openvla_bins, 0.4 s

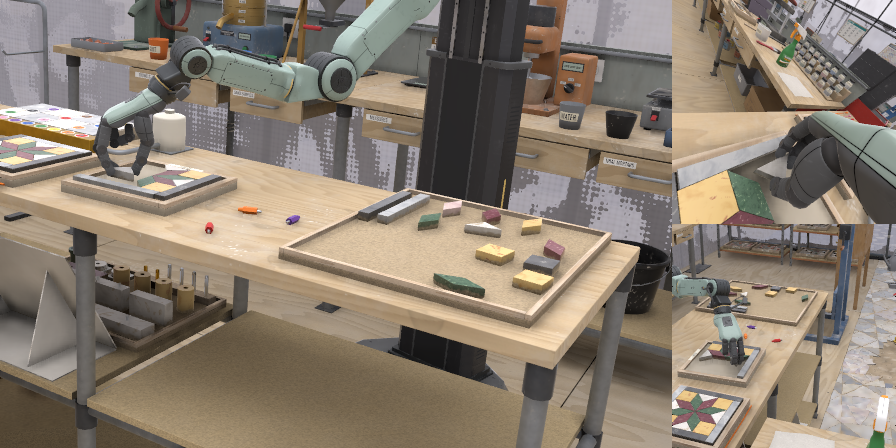R -433 -118 1819, -10 95 30, -98 -5 -17, 26, tips 20 33 148, 32 81 150, 7 76 149, -13 52 68. Base. Camera 535, 8 -95 -31

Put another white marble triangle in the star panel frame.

127 141 132 129 128 128 26 128 128 128 128 128 128 129 129 128 128 128 128 128 128 128
